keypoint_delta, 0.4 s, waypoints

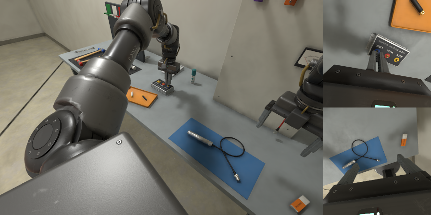R 337 351 256, 0 100 0, 60 0 -80, 110. L 37 482 730, 0 100 0, -85 0 52, 8. Camera 545, 0 68 73, 100 0 0

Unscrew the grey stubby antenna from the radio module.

R500500500 L500499500506501478497500522
